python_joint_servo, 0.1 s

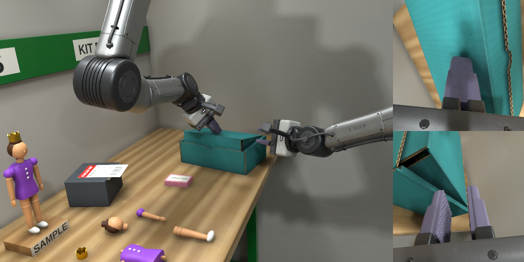R joints 8 20 -79 82 -142 -19 -92, 257 86 111, 41 90 -14, 38 -2 93, 22. L joints -35 4 8 116 34 -55 41, 253 240 120, 49 -33 -81, -67 45 -59, 0. Torso joints 604. Base. Camera -639 -207 445, 82 47 -31, 48 -88 -7
right.servo_j([0.145, 0.356, -1.376, 1.434, -2.471, -0.331, -1.606])
right.gripper.move(0.022)
left.servo_j([-0.609, 0.070, 0.131, 2.023, 0.601, -0.960, 0.711])
left.gripper.move(0.000)
torso.move(0.604)
base.move(0.000, 0.000, 0.000)

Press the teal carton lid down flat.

right.servo_j([0.145, 0.356, -1.376, 1.433, -2.472, -0.332, -1.606])
left.servo_j([-0.611, 0.067, 0.122, 1.975, 0.610, -0.915, 0.683])
